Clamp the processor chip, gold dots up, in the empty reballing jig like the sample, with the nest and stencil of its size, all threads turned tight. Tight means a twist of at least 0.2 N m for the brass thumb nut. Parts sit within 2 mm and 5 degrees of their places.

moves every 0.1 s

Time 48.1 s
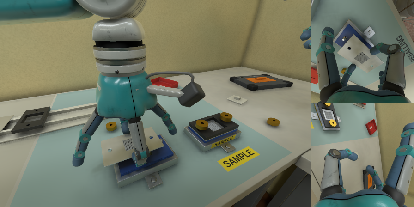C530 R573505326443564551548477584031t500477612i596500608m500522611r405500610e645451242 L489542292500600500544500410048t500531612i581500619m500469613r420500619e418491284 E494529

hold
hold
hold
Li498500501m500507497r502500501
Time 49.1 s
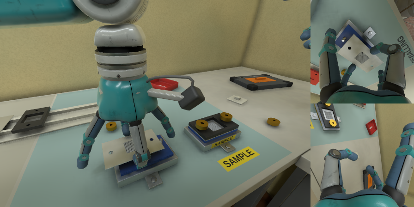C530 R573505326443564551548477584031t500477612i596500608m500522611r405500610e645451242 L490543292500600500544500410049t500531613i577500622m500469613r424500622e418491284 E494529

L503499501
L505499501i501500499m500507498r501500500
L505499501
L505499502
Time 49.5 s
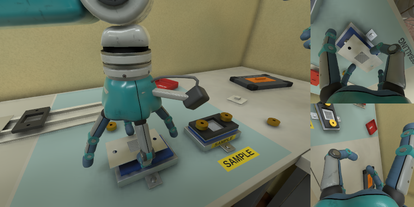C530 R573505326443564551548477584031t500477612i596500608m500522611r405500610e645451242 L491543293500600500544500410049t500531612i577500622m500469613r425500622e419491285 E494529

L505498502i499500500
L505498501
L505499501
L504500501
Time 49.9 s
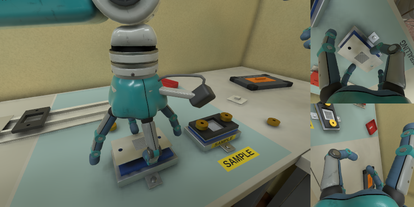C530 R573505326443564551548477584031t500477612i596500608m500522611r405500610e645451242 L493543294500600500544500410049t500531612i576500622m500469613r425500622e422491285 E494529

L502500501
L500501500
L500502499
L500502499
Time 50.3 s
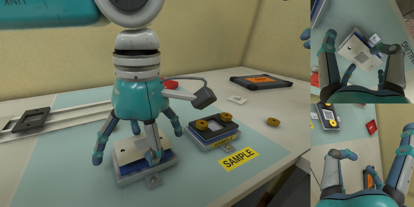C530 R573505326443564551548477584031t500477612i596500608m500522611r405500610e645451242 L494544294500600500544500410049t500531612i576500622m500469613r425500622e422491285 E494529

L500502500
L500502500
L500503499
L500503499
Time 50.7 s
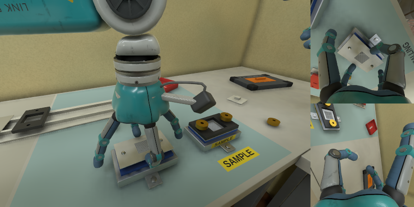C530 R573505326443564551548477584031t500477612i596500608m500522611r405500610e645451242 L494546294500600500544500410049t500531612i576500622m500469613r425500622e422492285 E494529

L500503499
L500503500
L500503500
L500503499
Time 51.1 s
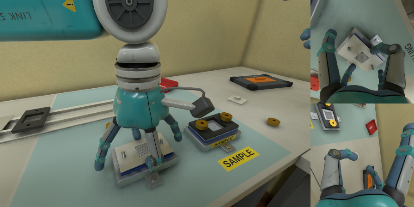C530 R573505326443564551548477584031t500477612i596500608m500522611r405500610e645451242 L494548294500600500544500410049t500531613i576500622m500469613r425500622e422493284 E494529

L500502499
hold
L500500499
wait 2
Lt500497499m500503499
L500499499t500501500m500501500
Lt500501501m500499502
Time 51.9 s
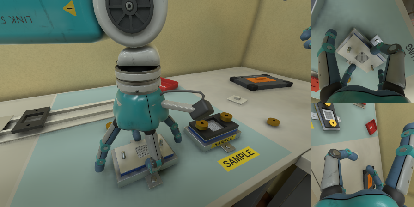C530 R573505326443564551548477584031t500477612i596500608m500522611r405500610e645451242 L494548294500600500544500410049t500532613i576500622m500469613r425500622e422493284 E494529

L499496500t500503503m500497503
L498487500t500504504m500496504
L496478501500499500500i506500497r494500497
L490474503500494500500i513500493m500498501r488500494e491491501
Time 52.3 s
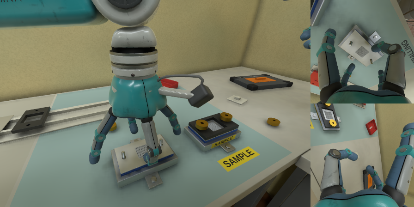C530 R573505326443564551548477584031t500477612i596500608m500522611r405500610e645451242 L492542295500600500545500411057t500535617i579500620m500465616r422500621e421491285 E494529

L484474505500487500500i514500492r488500493
L478479507500483500500i513500491m500499500r489500493
L475484509500482500500i509500493r490500493
L473490510500482501500i506500495r492500494
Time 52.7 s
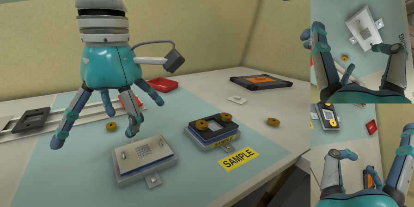C530 R573505326443564551548477584031t500477612i596500608m500522611r405500610e645451242 L482534298500600500566500425058t500536617i593500611m500464616r408500612e413488284 E494529

L472495510500482500500r495500496
L471498510500482500500i502500498
L470498511500482500500
L471498511500483500500r499500499
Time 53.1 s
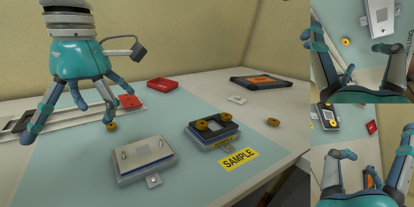C530 R573505326443564551548477584031t500477612i596500608m500522611r405500610e645451242 L469534303500600500584500446058t500536617i596500609m500464616r405500609e402487280 E494529

L471499510500482500500
L471499510500482500500
L470499511500482500500
L471499511500482501500r498500498
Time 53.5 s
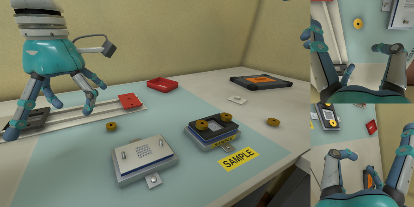C530 R573505326443564551548477584031t500477612i596500608m500522611r405500610e645451242 L456534307500600500596500471058t500536617i596500608m500464616r405500610e393487276 E494529

L471499511500482501500
L471499510500482500500
L471499510500482500500
L471498510500483500500
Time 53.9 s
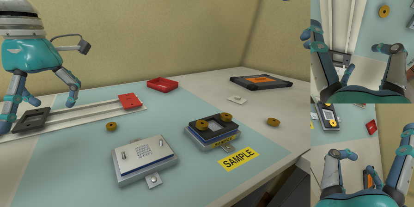C530 R573505326443564551548477584031t500477612i596500608m500522611r405500610e645451242 L445534311500600500600500495058t500536617i596500608m500464616r405500610e386486271 E494529

L471498511500483500500
L471500510500482500500
L471501510500482500500
L472503511500482500500
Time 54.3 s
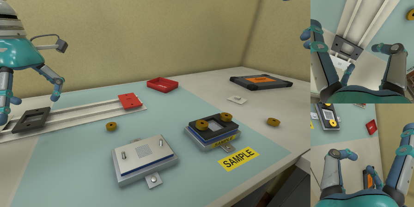C530 R573505326443564551548477584031t500477612i596500608m500522611r405500610e645451242 L430534317500600500597500525058t500536617i596500608m500464616r405500610e380485266 E494529

L473506510500482501500
L476511508500486501500
L481515506501490500500
L489515504
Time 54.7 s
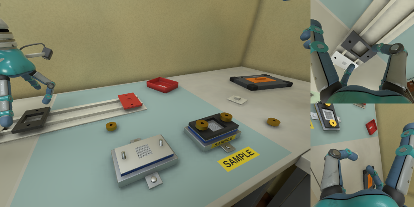C530 R573505326443564551548477584031t500477612i596500608m500522611r405500610e645451242 L421540320500600500590500543058t500536617i596500608m500464616r405500610e377486263 E494529

L495513502500499500500
L499508500
hold
hold
hold
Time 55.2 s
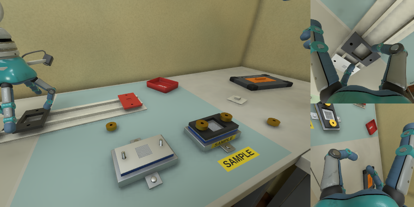C530 R573505326443564551548477584031t500477612i596500608m500522611r405500610e645451242 L420543320500600500590500543058t500536617i596500608m500464616r405500610e377488262 E494529

hold
L500499500
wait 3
L500504499500499500500
L500509499
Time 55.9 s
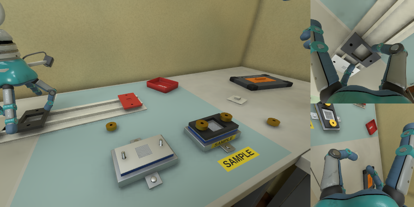C530 R573505326443564551548477584031t500477612i596500608m500522611r405500610e645451242 L420545320500600500590500544058t500536617i596500608m500464616r405500610e377488262 E494529

L500510500
L500508500
L500507499
L500506499
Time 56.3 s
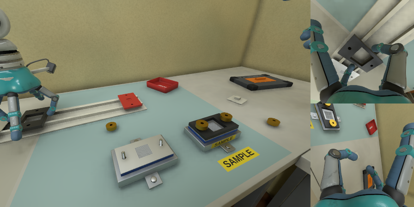C530 R573505326443564551548477584031t500477612i596500608m500522611r405500610e645451242 L420549320500600500590500544058t500536617i596500608m500464616r405500610e378491262 E494529

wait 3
Lt500496496m500505495r499500499
Lt500495495
Lm500505496
Lt500498501i500500501m500502501
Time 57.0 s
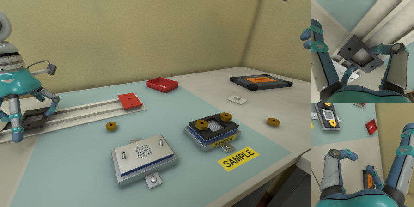C530 R573505326443564551548477584031t500477612i596500608m500522611r405500610e645451242 L420550320500600500590500544053t500533613i596500608m500467613r406500610e378491262 E494529

Lt500498502i498500502m500505500r501500500
Li496500504r502500502
Lt500496498i495500504m500507497r503500502
L500499499t500494497i495500504m500508497r503500502
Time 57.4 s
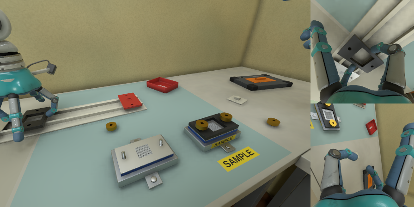C530 R573505326443564551548477584031t500477612i596500608m500522611r405500610e645451242 L420549321500600500590500544052t500533615i594500610m500468614r408500613e378491262 E494529

L500497499i495500504m500508497r504500503
L500496500t500496498i495500504m500505498r506500504
L500493500t500498499i495500504r505500503
L501487499t500497499i497500502m500506498r503500502
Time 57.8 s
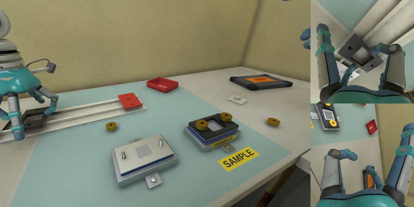C530 R573505326443564551548477584031t500477612i596500608m500522611r405500610e645451242 L420548321500600500590500544049t500531614i588500616m500469612r415500617e378490262 E494529

L504480497501503500500t500495498i499500500m500507497r503500502
L509474495501508500500t500494497i499500500r505500503
L514473493500513500500r504500502e503493505
L519477491500516500500i502500499r503500502
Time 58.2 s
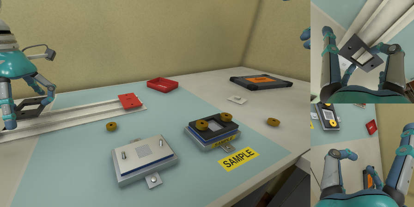C530 R573505326443564551548477584031t500477612i596500608m500522611r405500610e645451242 L424539319500600500594500534049t500531614i582500619m500469612r419500619e377487263 E494529

L524484490500518500500r503500501
L526489489500518500500m500508497r503500501
L527493487500518500500
L528496487500518500500r503500501
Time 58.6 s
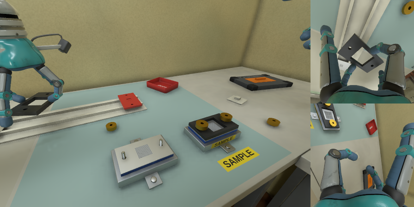C530 R573506326443564551548477584031t500477612i596500608m500522611r405500610e645451242 L435534314500600501600500507049t500531613i585500618m500469612r422500621e381486267 E494529

L528498487499518500500
L528499487500518500500
L528499487500518500500
L528499487500518500500
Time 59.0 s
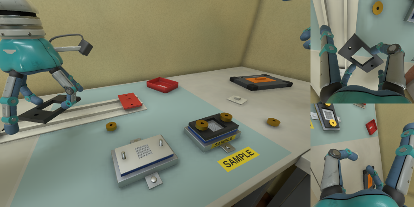C530 R573506326443564551548477584031t500477612i596500608m500522611r405500610e645451242 L447534309500600500598500480049t500531613i585500618m500469612r424500622e386486271 E494529

L528498487500519500500
L528498488500518499500
L528499487500518499500
L528499487500518500500
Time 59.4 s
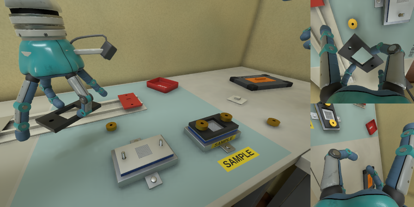C530 R573506326443564551548477584031t500477612i596500608m500522611r405500610e645451242 L458534305500600500590500456049t500531613i585500618m500469612r424500622e393487276 E494529

L528498487500518500500
L528498487500518500500
L528499487500518500500
L527499488500518500500
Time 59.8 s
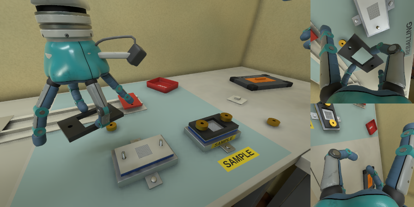C530 R573506326443564551548477584031t500477612i596500608m500522611r405500610e645451242 L472534299500600500572500431049t500531613i585500617m500469612r424500622e403487281 E494529

L527501487500518500500
L528502487500518499500
L526505488500517499500
L522510490500513500500
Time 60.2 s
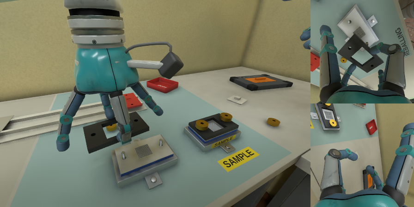C530 R573506326443564551548477584031t500477612i596500608m500522611r405500610e645451242 L483535295500600500553500415049t500531613i585500617m500469612r424500622e413488284 E494529

L517512493500508500500
L510513495
L504510497500501500500
L501505499
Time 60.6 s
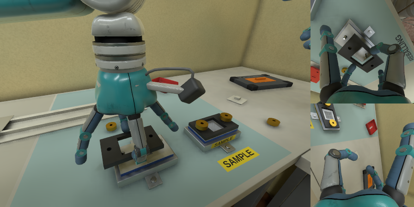C530 R573506326443564551548477584031t500477612i596500608m500522611r405500610e645451242 L489541292500600500544500410049t500531613i585500617m500469612r424500622e418491284 E494529

hold
hold
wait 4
L501499500
L503499501
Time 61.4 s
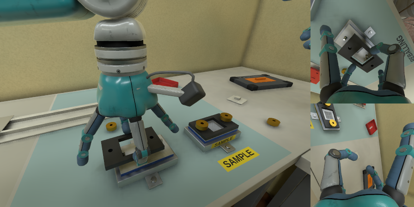C530 R573506326443564551548477584031t500477612i596500608m500522611r405500610e645451242 L490542292500600500544500410049t500531613i585500617m500469612r424500622e418491284 E494529

L505498501
L505498501499500500500
L505498502
L505498502
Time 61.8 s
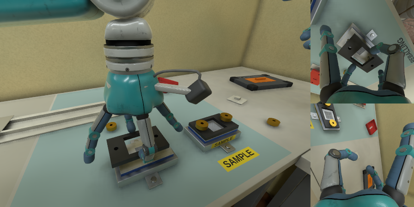C530 R573506326443564551548477584031t500477612i596500608m500522611r405500610e645451242 L492542293500600499544499410049t500531613i585500617m500469612r424500622e420491285 E494529

L505499502
L505499502499500499500
L504499501
L502500500500500500500
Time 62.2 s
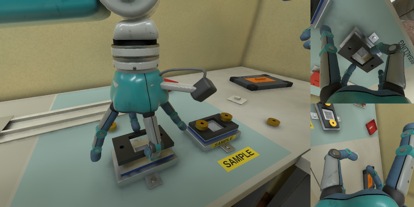C530 R573506326443564551548477584031t500477612i596500608m500522611r405500610e645451242 L494542294501600498544498410049t500531613i585500617m500469612r424500622e422491285 E494529

L500501500
L500501500
L500502499
L500502499
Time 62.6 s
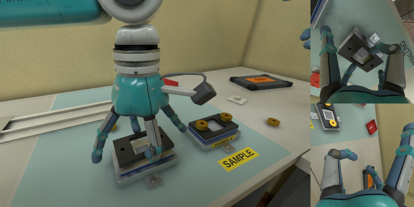C530 R573506326443564551548477584031t500477612i596500608m500522611r405500610e645451242 L494543294501600498544498410049t500531613i585500617m500469612r424500622e422492285 E494529

L500502499
L500503499
L500503499
L500502499
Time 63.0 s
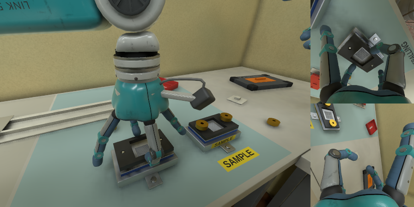C530 R573506326443564551548477584031t500477612i596500608m500522611r405500610e645451242 L494545294501600498544498410049t500531613i585500617m500469612r424500622e422492285 E494529

L500502499
L500502500
L500502500
L500501499
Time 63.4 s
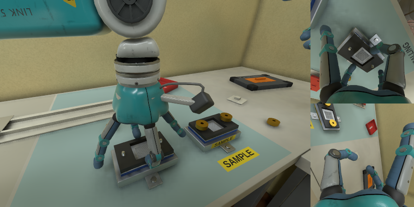C530 R573506326443564551548477584031t500477612i596500608m500522611r405500610e645451242 L494547294501600498544498410049t500531613i585500617m500469612r424500622e422493284 E494529

L500501499
Lt500494497i499500500m500507498
L500498499
hold
L500499500
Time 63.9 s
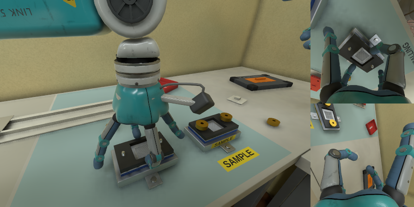C530 R573506326443564551548477584031t500477612i596500608m500522611r405500610e645451242 L494546294501600498544498410049t500531613i581500620m500469613r424500622e422493284 E494529

hold
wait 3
Lt500499501i503500498m500503502
Lt500512509i499500500m500489510r501500501
Lt500528511i496500501m500470512r502500501
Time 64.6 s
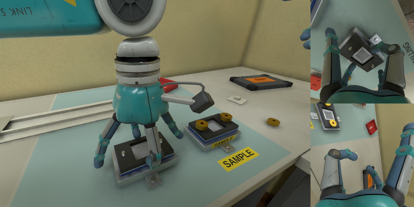C530 R573506326443564551548477584031t500477612i596500608m500522611r405500610e645451242 L494546294501600498544498410061t500538619i578500622m500464619r425500622e422493285 E494529

Lt500535508i498500501m500462508r503500502
Li497500500m500473502r502500501
Lt500513500i499500500m500486499
Lt500508499i500500499m500493498
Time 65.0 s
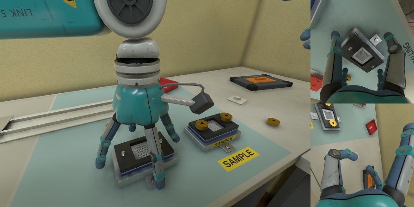C530 R573506326443564551548477584031t500477612i596500608m500522611r405500610e645451242 L494547294501600498544498410125t500569624i570500626m500430624r427500623e422493284 E494529

Li502500498
L500498499t500499499i500500497m500501499r503500500
L499491500500497500500t500488499i492500497m500511500r512500500
L498483501500493500500m500512500r512500500
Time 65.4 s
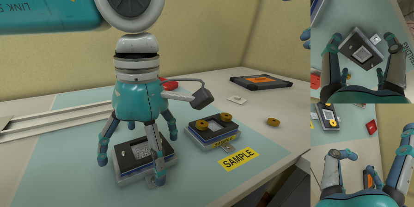C530 R573506326443564551548477584031t500477612i596500608m500522611r405500610e645451242 L494544295501600498547498412116t500564624i563500625m500435624r435500624e422493285 E494529

L496482503500487500500t500490500i494500498m500511500r511500500
L495486504500481501500t500493500i491500499m500510500r510500500
L495488505500478501500t500494500i489500500m500511500r511500500
L494489506500478501500t500495500i489500500m500511500r511500500
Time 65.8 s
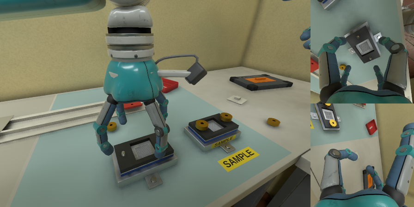C530 R573506326443564551548477584031t500477612i596500608m500522611r405500610e645451242 L491539297501600498570498429093t500555623i553500623m500448624r448500624e420490285 E494529

L492491507501478501500t500494500i489500500m500511500r511500500
L492493508501478501500t500493500i489500500m500511500r511500500
L492494508500478500500t500492500i489500500m500511500r511500500
L491495508500478500500t500492500i488500500m500512500r512500500
